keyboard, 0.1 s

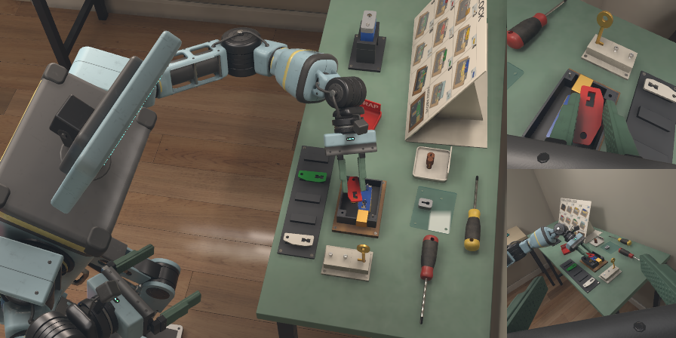R -235 1100 596, 71 29 65, 68 1 -74, 110. L 93 1438 981, 4 64 -77, -100 0 -5, 28. Base. Camera 2355, -7 81 59, 100 9 0

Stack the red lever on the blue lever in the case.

L> d6 f2 e4 x28
